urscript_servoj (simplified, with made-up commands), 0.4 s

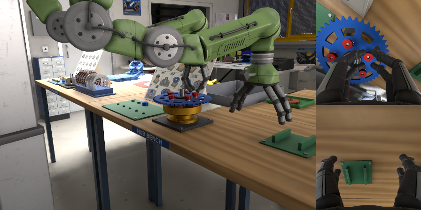R joints 28 -15 77 43 131 133 22, 459 -402 961, 0 0 -100, 16 99 0, 126, tips 19 -81 143, 18 80 143, -18 81 143, -18 -81 143. L joints -32 32 34 40 49 -133 -164, 558 -104 991, 1 0 -100, 41 -91 0, 11, tips 19 14 146, 18 -13 147, -18 -15 146, -18 13 146. Torso joints 791. Base. Camera -272 -695 1183, 70 67 -25, 69 -72 -3
right: servoj([0.4925, -0.2594, 1.3504, 0.7459, 2.2863, 2.3148, 0.3902])
right: rq_move(0)
right: set_thumb([0.019, -0.081, 0.143])
right: set_index([0.018, 0.080, 0.143])
right: set_middle([-0.018, 0.081, 0.143])
right: set_ring([-0.018, -0.081, 0.143])
left: servoj([-0.5647, 0.5566, 0.5916, 0.6924, 0.8480, -2.3192, -2.8693])
left: rq_move(232)
left: set_thumb([0.019, 0.014, 0.146])
left: set_index([0.018, -0.013, 0.147])
left: set_middle([-0.018, -0.015, 0.146])
left: set_ring([-0.018, 0.013, 0.146])
set_torso([0.791])
set_base([0.000, 0.000, 0.0000])

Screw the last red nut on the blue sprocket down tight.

right: servoj([0.4930, -0.2570, 1.3486, 0.7445, 2.2869, 2.3140, 0.3903])
right: set_index([0.018, 0.081, 0.142])
right: set_ring([-0.018, -0.080, 0.143])
left: servoj([-0.5669, 0.5758, 0.6832, 0.5537, 0.8191, -2.2783, -2.2575])
left: rq_move(194)
left: set_thumb([0.019, 0.022, 0.146])
left: set_index([0.018, -0.023, 0.147])
left: set_middle([-0.018, -0.023, 0.146])
left: set_ring([-0.018, 0.023, 0.146])
set_base([0.000, 0.000, -0.0001])
